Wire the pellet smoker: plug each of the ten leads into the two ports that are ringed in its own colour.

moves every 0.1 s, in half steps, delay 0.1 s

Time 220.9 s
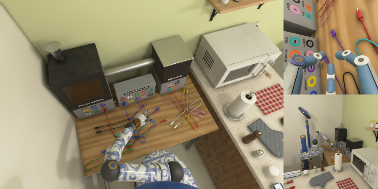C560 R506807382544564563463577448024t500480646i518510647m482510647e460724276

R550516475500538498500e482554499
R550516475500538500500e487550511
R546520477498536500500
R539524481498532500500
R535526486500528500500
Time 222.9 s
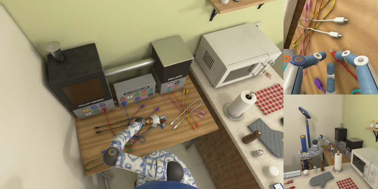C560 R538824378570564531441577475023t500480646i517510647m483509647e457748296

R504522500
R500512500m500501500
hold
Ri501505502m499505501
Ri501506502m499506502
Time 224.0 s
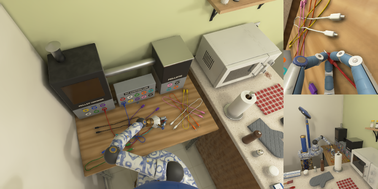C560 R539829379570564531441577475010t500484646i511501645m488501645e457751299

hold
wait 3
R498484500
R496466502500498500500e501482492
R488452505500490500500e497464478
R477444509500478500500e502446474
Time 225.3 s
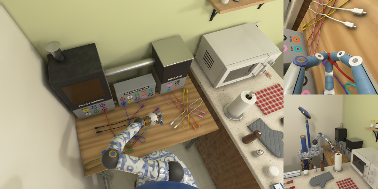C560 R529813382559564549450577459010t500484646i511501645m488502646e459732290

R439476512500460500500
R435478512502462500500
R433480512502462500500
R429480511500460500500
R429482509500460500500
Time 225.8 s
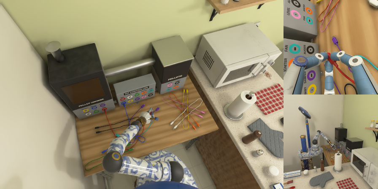C560 R511806386538564567468577445010t500484646i511501645m488502646e464717285

R429484507500462500500
R429484507500462502500
R429484507500460502500e541448521
R429486507500460500500e540454525
R429488509500460500500
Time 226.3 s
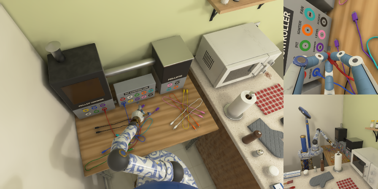C560 R492802389512564576490577437010t500484646i511501645m488502646e473704286

R429490509500462502500
R433492514500462502500
R435494518500462502500
R442498524500464502500
R452502529500470500500
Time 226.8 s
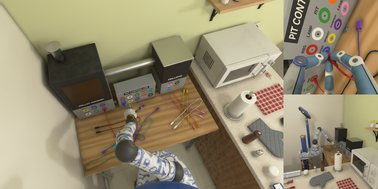C560 R472800392485564575513577437010t500484646i511502645m488502646e481696294

R466506534500482500500
R478508533
R491506519
R498502506
hold
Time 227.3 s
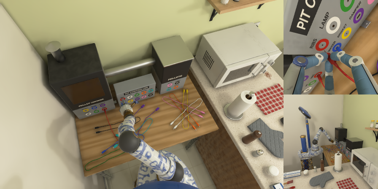C560 R463801400475564573522577440010t500484646i511502645m488502646e483697304

hold
R501500512492500499500
R503498522488500497500
R503498522
R497500514
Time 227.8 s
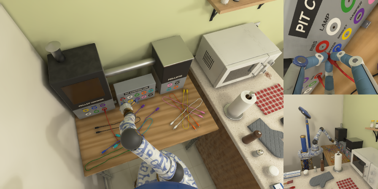C560 R463801402475567570522574437010t500484646i511502645m488502646e486696307

R495500508
R497500508
R497500508
R497500510
R497500510498498502500
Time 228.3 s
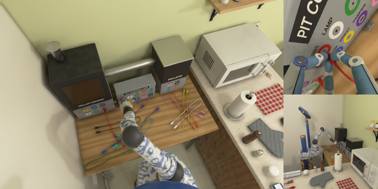C560 R463801405476568569522573436010t500484646i511502645m488502646e487697309

R497500512498496502500
R497500512500502498500
R493500508502508496500
R494498504
R498498506500498502500
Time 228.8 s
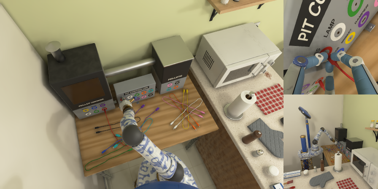C560 R462801407477568569522573435010t500484646i510503646m488503646e486698310

R502500506500496502500
R500500506
hold
hold
R500498504i488497494m512497494
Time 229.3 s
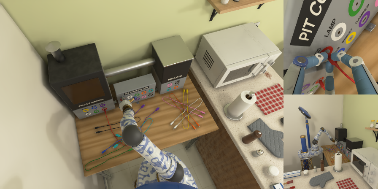C560 R462801407476568569522573435010t500484646i510503646m488503646e487698311

R500498502i496499498m504499498
R500500502t500499500i501500500m500501500
R500500500t500498500i501501500m499501500
R503500490504500502500t500497500i501501500m499501500
R505498478508500503500t500497500i501501500m498501500
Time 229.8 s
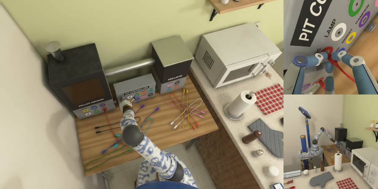C560 R462801407476568569522573436013t500483646i512504646m486504646e487698311

R504496474508500503500t500499500i501501500e489496477
R503496478t500501500e495496484
R505498488502500500500t500501500e497498490
Ri503503500m499502500
Ri503504500m499503500
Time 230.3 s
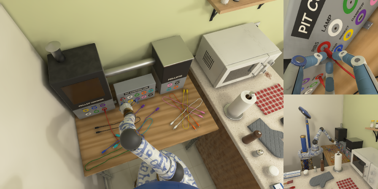C560 R463800402475564572521576439017t500482646i514505646m485505646e485697306

R500500500m499503500
Rt500502500i497500500m503501500
R500500500t500504500m504499500
Rt500504500
Rt500504500i496498500m504498500
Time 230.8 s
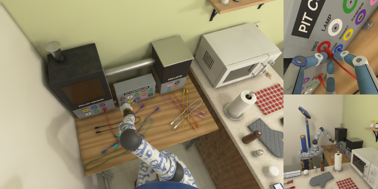C560 R463800402475564572521576439016t500484646i514507646m486508646e485697306

Rt500504500m504498500
Rt500504500i496498500m504498500
Rt500504500i496498500m504498500
Rt500504500i496498500m504498500
Rt500504500i496498500m504498500
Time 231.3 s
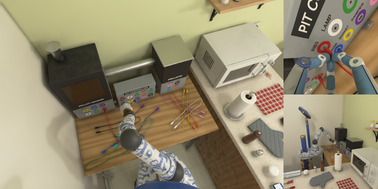C560 R463800402475564572521576439004t500490646i509505646m491505647e484697306

Rt500504500i496498500m504497500
Rt500505497i493496496m507496496
Rt500505498i494497497m506496497
hold
Rt500520487i475486480m525485480
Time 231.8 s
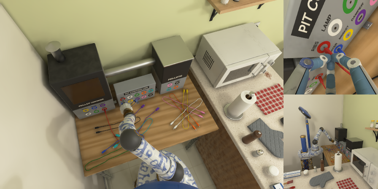C560 R463800402475564572521576439000t500493647i507504647m494504647e485697306

Rt500534472i460477456m540477455
R500500502t500541460i455474436m545474435
R500500504t500539462
R497498508
R497498510t500537464
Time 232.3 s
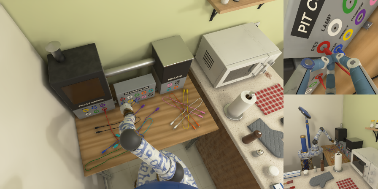C560 R463800402475565572521576439000t500497644i507504647m494504647e485697306

R495496512
R495496516t500536465
R493496518
R493494520
R493494522
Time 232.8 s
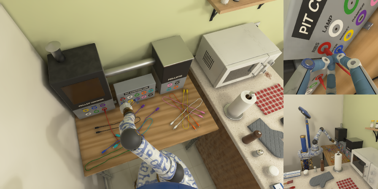C560 R463800403475565572522576438000t500499643i506505647m494505647e485697307

R493498518
R493498518
Rt500534466
Ri455472436
hold
R493500514t500533467i455472437m544472436
R496498506t500523479i463476457m537476456
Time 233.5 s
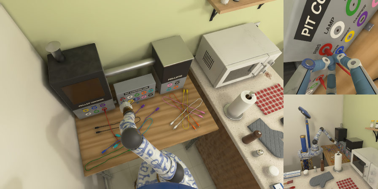C560 R463799404476566571522575438000t500500643i506506647m494506647e486697307

R500498496t500501496i486490486m514490486
R500498494t500483503i508503499m491503499
R502496494t500483503i511506500m488506500
R505486488i511507502
R509474483i506504501
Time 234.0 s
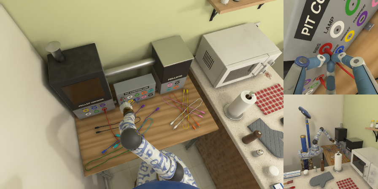C560 R463799403475565572521576439011t500486645i511506645m489506645e485697306

R520466475502510500500m498501501
R532464474500520500500
R541476479500530500500
R551490487500536500500
R553502491500538500500
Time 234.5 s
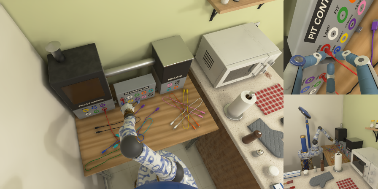C560 R470792397484564575513577437024t500480646i517510646m483510647e486692295

R553512493500538500500
R554518496500540498500
R554522496500540498500
R554524496500538498500
R556528498500538498500
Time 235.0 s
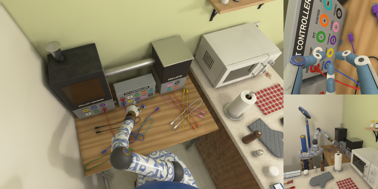C560 R484795395510565576491576436024t500480646i517510646m483510647e474702286

R556530496500538500500
R554532496500538500500
R552532495500538500500
R552536495500538498500e464580504
R550538495500538498500e467582508
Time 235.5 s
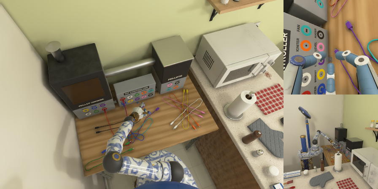C560 R500803394535565568469576443024t500480646i517510646m483510647e463719284

R548540495500538500500e475576516
R542542497500534500500e482568525
R536542498498528500500e488560527
R528538504498518500500
R520530507
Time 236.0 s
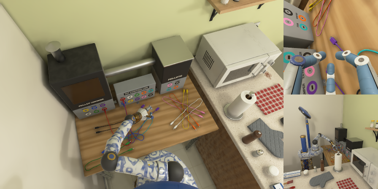C560 R512814393555564553454577456024t500480646i517510646m483510647e457738289

R512516505500502500500
R504506500
hold
hold
R509500509t500502500i499499500m502499499
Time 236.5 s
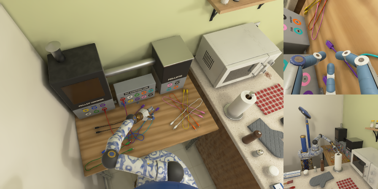C560 R515818393557564551452577457024t500480646i517510646m483510647e457741292

R519504517t500504499i495497498m507496497
R525510524500502500500t500515493i482489489m520488488
R528514526500504500500t500502499i497498499m504498499
R525520524t500510495i488493493m512493493
R521526519500502500500t500493504i508505505m491506505
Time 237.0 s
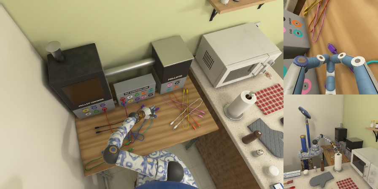C560 R520820398558564550452577458001t500489643i508504641m494503641e458742299

R515532513i508505505
R511534511
R508530505
R504524502m498501501
R500514500500500502500
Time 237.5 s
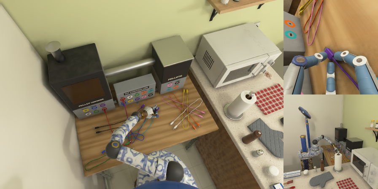C560 R524827401559564550451577458018t500483646i515508646m486508646e459747305

Ri501504501m498504502
Ri501506502m498506502
Rm497507503
Rt500502500i489498499m512497498
Ri479495494m520494494
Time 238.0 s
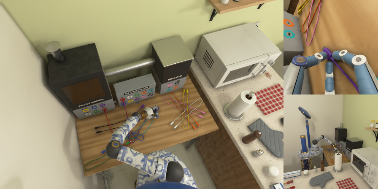C560 R523828401558564550451577458015t500482647i515504645m486504645e459748306

Ri481496494m518495494
Ri487501496m511500496
Ri488503496m511502496
hold
Ri489503496
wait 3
R500494500
R500486500e498498494
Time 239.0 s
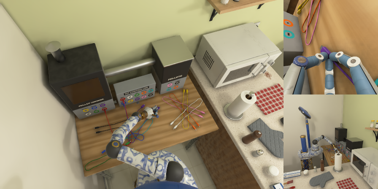C560 R523829401558564550451577458005t500484647i509500646m492500646e459748306

R500476500e499490492
R500470500e500486496
R500480500e500486496
Re500494498
hold
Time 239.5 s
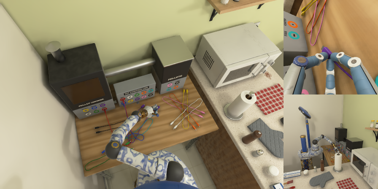C560 R523824401558565550451576458006t500484647i509503647m493503646e459745304

hold
R502484494
R505466488
R507446480
R510430477502500498500
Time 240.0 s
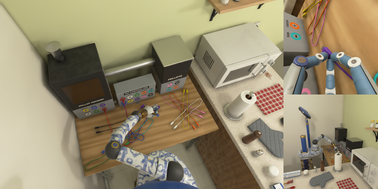C560 R524821400558565549451576458006t500484647i509503647m493503646e459742303

R512414473502500496500
R512402473504500494500e499460448
R512396475507500490500e498470442
R510394477509500489500e498478440
R511394481509500489500e500482444
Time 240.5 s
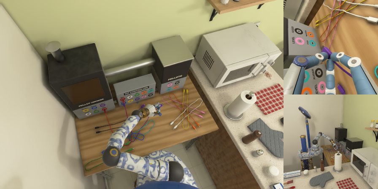C560 R527798393560561552454579460006t500484647i509503647m493503646e460728291

R511394485511500489500e499488448
R509394489511500487500e499494454
R509392491511498485500e499500458
R507392492511498485500e500502462
R506390494513498485500e500504468
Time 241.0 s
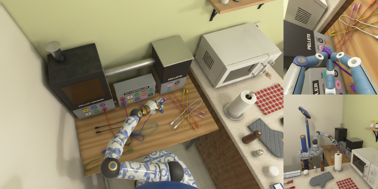C560 R530769389565550557462586467006t500484647i509503647m493503646e461723278

R506390498513500485500e499504478
R506392500513500485500e499504484
R506392500515498485500e499506486
R506390500515498485500e499504490
R506390502515498485500e498502494
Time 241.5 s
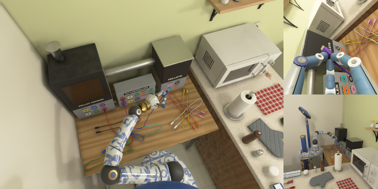C560 R532741388569536563473593476006t500484647i509503647m493503646e462722272

R504392504513498483500
R504392504513498483500
R506392504515498485500
R506392504515498485500
R506394504515498485500e501496516
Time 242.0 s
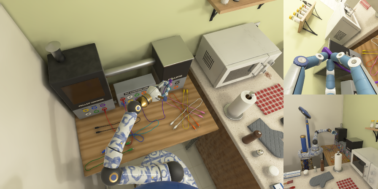C560 R534712389571519568486598487006t500484647i509503647m493503646e463719272

R506394504515498485500
R504392506515498485500
R506392506515498485500
R506394506515498485500
R504394506515498485500
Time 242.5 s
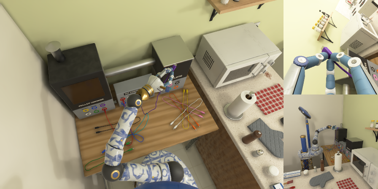C560 R535683390571502570499600499006t500484647i509503647m493503646e465715276

R504394506515498485500e512482529
R504394506515498487500e514480529
R506394504513498487500e518474529
R506394504513496487500e520472527
R506394504513496487500e524470530
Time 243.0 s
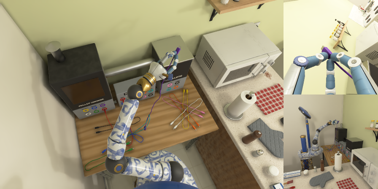C560 R536654392570485570510599511006t500484647i509503647m493503646e469708283

R502394504513498487500e530468530
R502396504513498489500e534464530
R502404502509498493500e538462527
R502418502504498494500
R502436500
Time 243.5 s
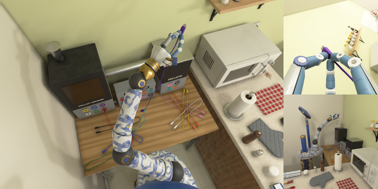C560 R537626393567472569519596520006t500484647i509503647m493503646e478698291

R500456500502500498500
R500476500
hold
hold
hold
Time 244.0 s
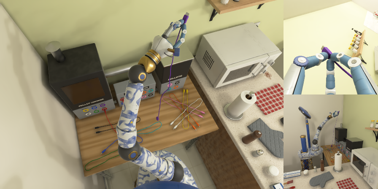C560 R538616393566471569521596521006t500484647i509503647m493503646e484693294

hold
hold
hold
hold
hold
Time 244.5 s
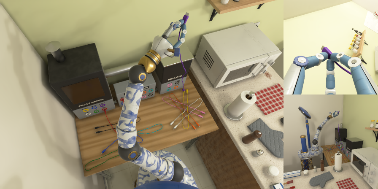C560 R537616393566470569521595521006t500484647i509503647m493503646e484693294

hold
hold
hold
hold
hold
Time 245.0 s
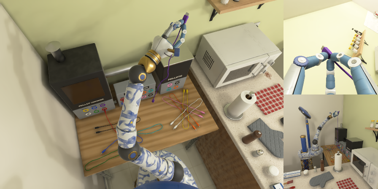C560 R537616393566470569521595521006t500484647i509503647m493503646e484693294

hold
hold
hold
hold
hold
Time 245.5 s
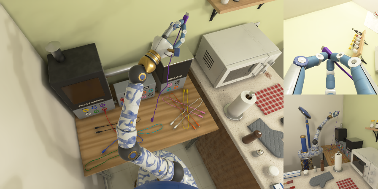C560 R537616393566470569521595521006t500484647i509503647m493503646e484693294

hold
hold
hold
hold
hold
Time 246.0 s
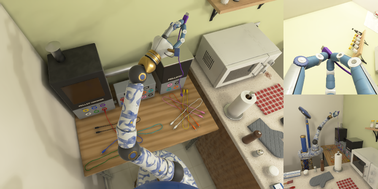C560 R537616393566470569521595521006t500484647i509503647m493503646e484693294

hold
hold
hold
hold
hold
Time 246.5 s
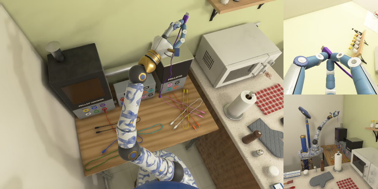C560 R537616393566470569521595521006t500484647i509503647m493503646e484693294

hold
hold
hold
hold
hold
